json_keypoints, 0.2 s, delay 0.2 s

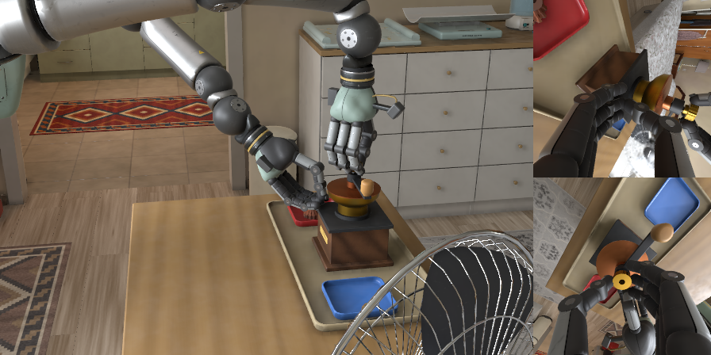R 667 -337 193, 1 0 -100, -91 -42 -1, 22, tips 0 -20 144, 23 15 145, 0 19 146, -23 15 145. L 629 -273 104, 49 -63 -61, 37 -48 79, 0, tips 0 11 141, 23 -3 146, 0 -1 145, -23 -3 146. Base. Camera -12 -1372 663, 40 83 -38, 90 -44 -1
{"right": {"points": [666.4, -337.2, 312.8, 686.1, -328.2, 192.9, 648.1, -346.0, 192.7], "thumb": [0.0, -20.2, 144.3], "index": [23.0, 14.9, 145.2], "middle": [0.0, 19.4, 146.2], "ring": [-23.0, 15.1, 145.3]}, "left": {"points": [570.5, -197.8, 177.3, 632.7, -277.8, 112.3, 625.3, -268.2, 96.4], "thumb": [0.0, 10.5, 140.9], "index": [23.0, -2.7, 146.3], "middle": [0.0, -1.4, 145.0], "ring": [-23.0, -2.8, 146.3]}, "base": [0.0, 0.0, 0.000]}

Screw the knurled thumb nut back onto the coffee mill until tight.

{"right": {"points": [667.9, -339.7, 311.3, 679.9, -346.4, 191.4, 655.8, -334.3, 191.3], "thumb": [0.0, -13.0, 142.2], "index": [23.0, 15.4, 145.2], "middle": [0.0, 16.0, 145.3], "ring": [-23.0, 15.4, 145.3]}, "left": {"points": [571.9, -197.7, 166.5, 634.6, -278.0, 102.1, 626.2, -267.1, 84.3], "thumb": [0.0, 9.9, 142.0], "index": [23.0, -2.6, 146.3], "middle": [0.0, -10.4, 147.5], "ring": [-23.0, -2.6, 146.4]}, "base": [-0.1, 0.0, 0.000]}
